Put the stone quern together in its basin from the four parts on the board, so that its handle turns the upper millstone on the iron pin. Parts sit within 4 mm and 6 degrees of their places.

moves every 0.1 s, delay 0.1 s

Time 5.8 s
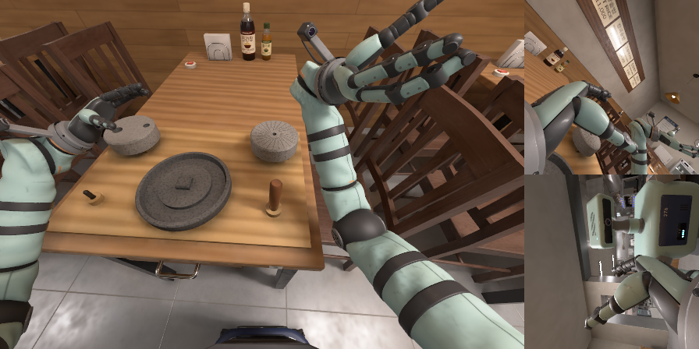C551 R537506300551420468468517407081t513490603i518589604m503590605e547582283 L441542327594473480483512402081t513510603i518411604m503410605e389592247 E500531

R502494529487479482500 L532505518484507492500
R499494531486480481500 L532505517485507495500
R496494532485482479500 L530505516485506497500
R494495534483483478500e526497503 L529505516485505498500
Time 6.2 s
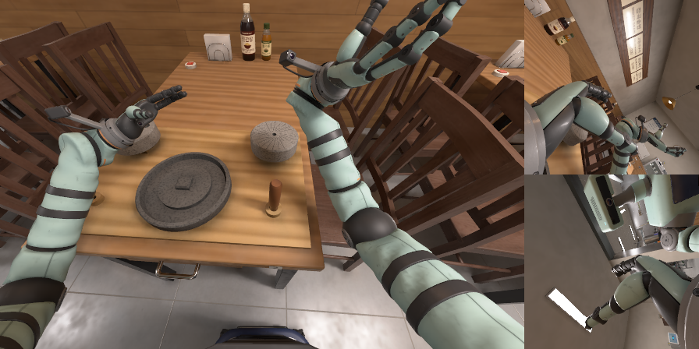C551 R536504315531405500502501400081t513490603i518589604m503590605e553582283 L455544336588458477472492404081t513510603i518411604m503410605e397594256 E500531

R493497535481483477500 L529506516485504500500
R493501536479485477500 L528508516485503503500
R493504536478487476500 L526509516486503505500
R493508534477490477500 L524509516488502506500
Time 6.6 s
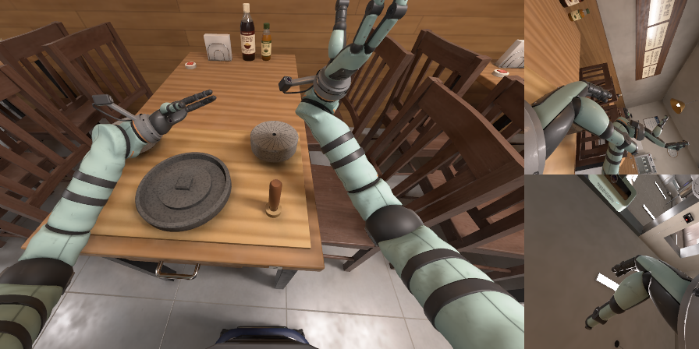C551 R531504332494405531521468407081t513490603i518589604m503590605e564581284 L467548343587454481466471411081t513510603i518411604m503410605e399589263 E500531

R494513533476493479500 L523510515490501508500
R495517530476495480500 L521510513492501510500
R495520527476496480500 L519509511493501511500
R495523524476497481500 L518508510494500511500
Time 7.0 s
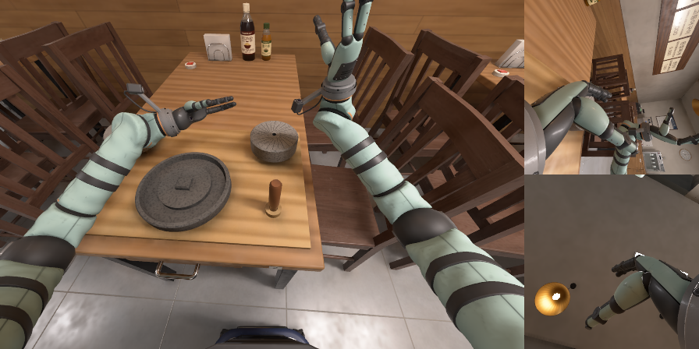C551 R527511348463429559515432428081t513490603i518589604m503590605e577581282 L478553350591462484467455417081t513510603i518411604m503410605e401582271 E500531

R495524523475498483500 L517508509495500512500
R494525521475498484500e524492494 L516508507497500513500
R493526519475498484500 L516508506498500514500
R493527518475499485500 L514507506499500514500
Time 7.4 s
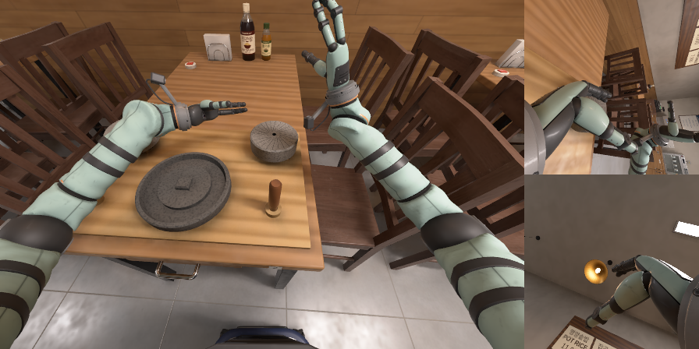C551 R524524360446467577497409459081t513490603i518589604m503590605e589579279 L486558354597478485476445420081t513510603i518411604m503410605e402574277 E500531

R493527517474499486500 L512506506501499515500
R492527515472498488500 L510505505503499516500
R494527514471498490500 L508505504504499516500
R496526513470499492500 L506506505506499517500
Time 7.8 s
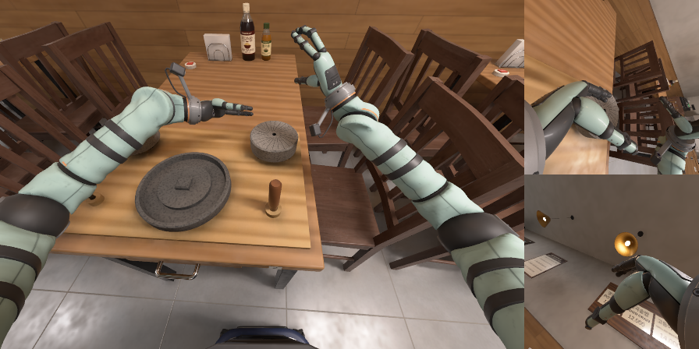C551 R521539368441510580481402499081t513490603i518589604m503590605e594576277 L491562357599501486489443419081t513510603i518411604m503410605e405566282 E500531

R498527512468499494500 L504506505508499518500
R501529509465500497500 L502507505510499518500
R504530507463501499500 L501509506512500518500
R509533503460503502500 L500511506515501519500
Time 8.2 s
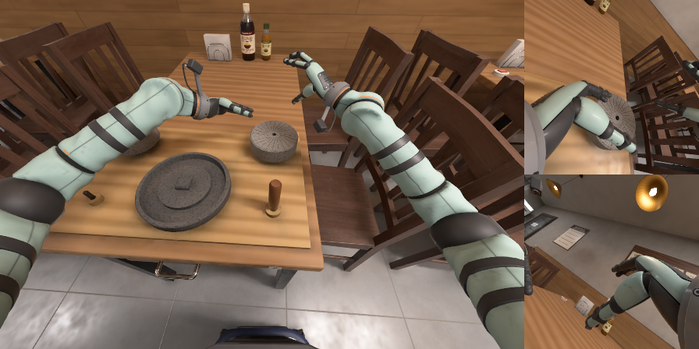C551 R520554373442551563475415546081t513490603i518589604m503590605e592577278 L492567360595529489504454412081t513510603i518411604m503410605e406559285 E500531

R514535499457504506500 L500512505517502519500
R516535494456506508500 L501513503517504519500
R517533490458506509500 L501514502517505518500
R516528488463506509500 L501513502516505516500
